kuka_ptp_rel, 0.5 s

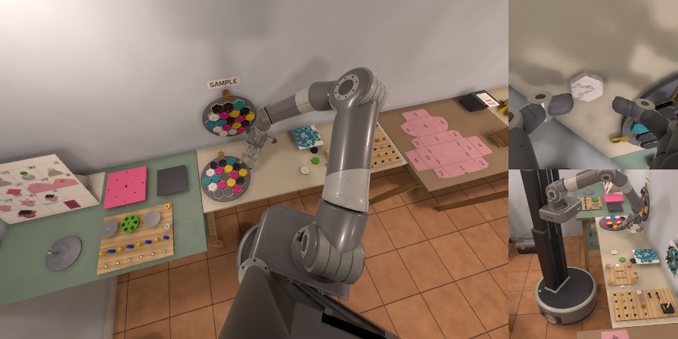R joints -3 61 38 98 -43 36 -138, 506 366 30, -11 25 -96, -99 -5 10, 47, tips 0 -36 158, 30 125 157, 0 34 160, -30 119 162. Torso joints 830. Base. Head 19 64. Camera -1 176 877, 41 14 -90, 32 -95 0

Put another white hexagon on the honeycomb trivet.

PTP_REL {A1 1.03, A2 1.90, A3 0.86, A4 -1.38, A5 -1.21, A6 0.59, A7 -4.99}
GRIP(47.5)
